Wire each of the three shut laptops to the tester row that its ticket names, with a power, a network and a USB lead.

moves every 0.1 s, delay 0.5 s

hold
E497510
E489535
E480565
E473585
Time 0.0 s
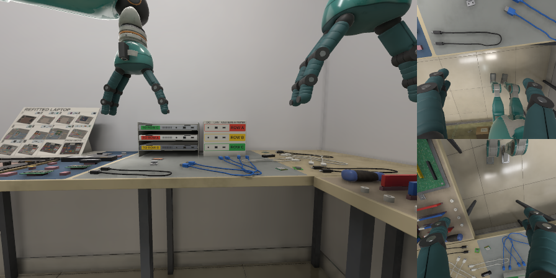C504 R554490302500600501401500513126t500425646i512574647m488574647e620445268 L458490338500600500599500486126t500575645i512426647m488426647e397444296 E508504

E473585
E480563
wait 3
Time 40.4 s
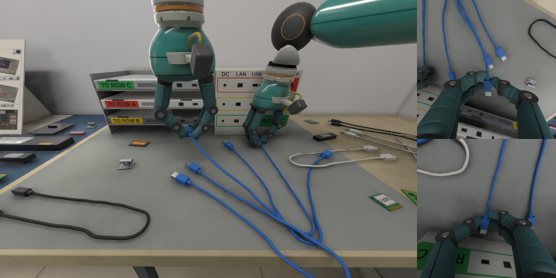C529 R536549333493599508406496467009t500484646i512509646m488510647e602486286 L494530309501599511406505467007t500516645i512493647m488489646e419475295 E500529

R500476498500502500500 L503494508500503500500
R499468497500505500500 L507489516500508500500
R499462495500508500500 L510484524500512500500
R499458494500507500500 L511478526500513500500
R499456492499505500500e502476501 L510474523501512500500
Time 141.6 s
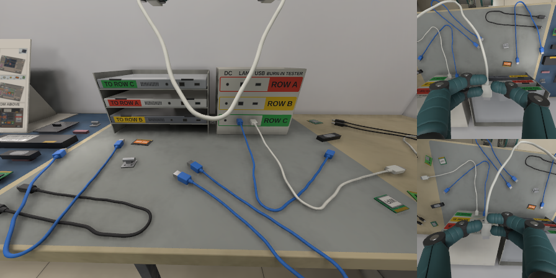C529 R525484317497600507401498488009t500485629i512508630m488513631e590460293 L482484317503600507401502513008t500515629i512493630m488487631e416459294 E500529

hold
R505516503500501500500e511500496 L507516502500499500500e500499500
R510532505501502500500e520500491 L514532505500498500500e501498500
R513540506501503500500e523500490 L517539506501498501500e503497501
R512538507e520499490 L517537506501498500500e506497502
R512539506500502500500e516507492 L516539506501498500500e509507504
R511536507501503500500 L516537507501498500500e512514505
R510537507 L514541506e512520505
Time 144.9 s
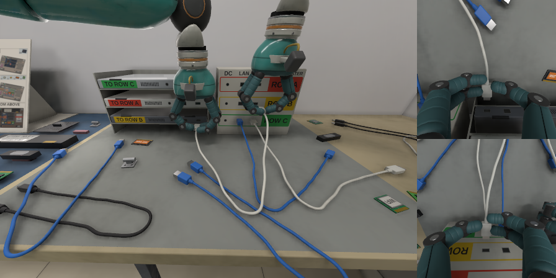C529 R534530333497600509400498495009t500485629i512508630m488513631e599475289 L496542333501600508400501507008t500515629i512493630m488487631e427480297 E500529

R500500502 L500500502
hold
hold
hold
hold
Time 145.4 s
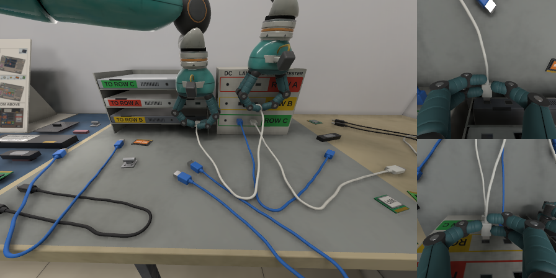C529 R534530338497600509400498496009t500485629i512508630m488513631e597475290 L496542338501600507400501508008t500515629i512493630m488487631e429480297 E500529

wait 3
L500500500500500499500
hold
L500499502
L500499503
L501499504
L500500504
L500499505
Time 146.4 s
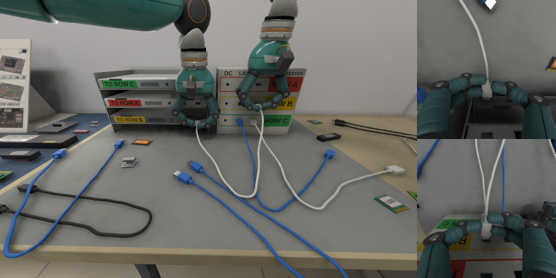C529 R534530338497600509400498496009t500485629i512508630m488513631e597475290 L496542338502600507400501508008t500515629i512493630m488487631e429480297 E500529

L500499506
hold
hold
hold
hold
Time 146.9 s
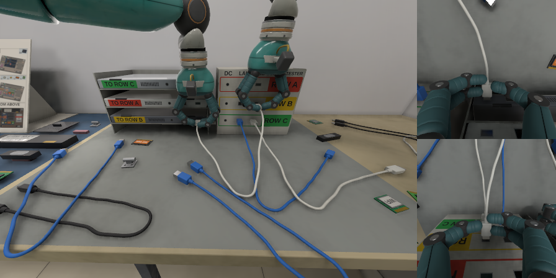C529 R534530338497600509400498496009t500485629i512508630m488513631e597475290 L496542339502600507400502508008t500515629i512493630m488487631e430480297 E500529

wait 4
Lt500482489i500513493m500515492
Lt500480486i500515491m500518490
L500500505t500479485i500516490m500518489
L500500506
L500499507
L499499509
hold
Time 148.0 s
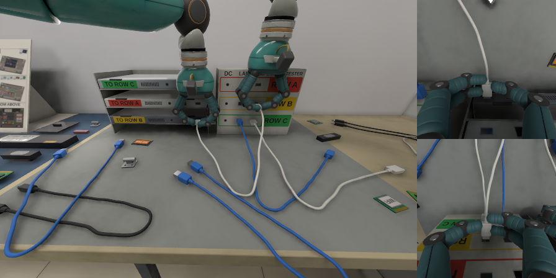C529 R534530338497600509400498496009t500485629i512508630m488513631e597475290 L496542340502600507400502508008t500515630i512493630m488487631e431480298 E500529

hold
L500499507
hold
hold
hold
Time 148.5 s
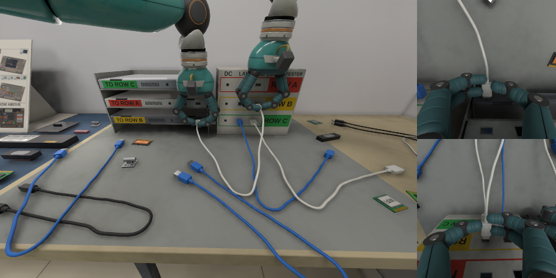C529 R534530338497600509400498496009t500485629i512508630m488513631e597475290 L496542341502600506400502508008t500515630i512493630m488487631e431480298 E500529

hold
L500499509
hold
L500499509
hold
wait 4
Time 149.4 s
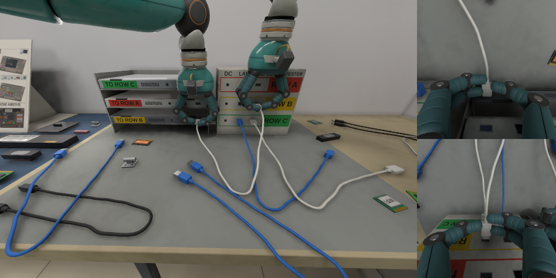C529 R534530338497600509400498496009t500485629i512508630m488513631e597475290 L496542342502600507400502508008t500515630i512493630m488487631e431480298 E500529

L499498507
L499497508
L499498508
L499499508
L499500508
L500500508
L500501508
hold
L500500508
L500499508
hold
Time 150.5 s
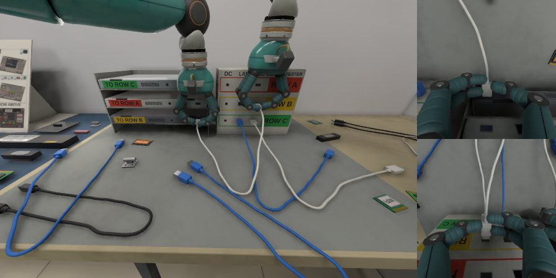C529 R534530338497600509400498496009t500485629i512508630m488513631e597475290 L496542342502600506400502508008t500515630i512493630m488487631e432480298 E500529

hold
L499499508
hold
hold
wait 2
R500501502499501500500 L500500505t500479485i500516490
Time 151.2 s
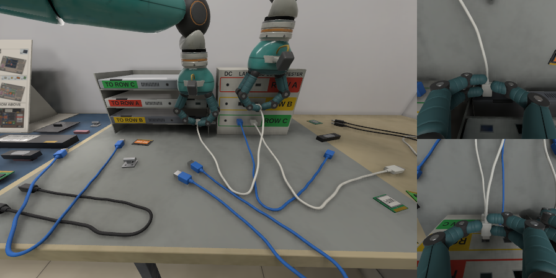C529 R534530338497600509400498496009t500485629i512508630m488513631e597475290 L496542342502600506400502508008t500515630i512493630m488487631e432480298 E500529

R500501503 L500500502t500486490i500509494m500512493
R500500504499500501500 L500500501t500498497i500496499m500500498
R501500504 Lt500505499i500488500m500493499
R501500504 Lt500507500i500486501m500492500
R500500505 Lt500507501i500488501m500492500
R500499506 Lt500504501i500495501m500496501
R501499507 Lt500501500m500499500
Lt500499500
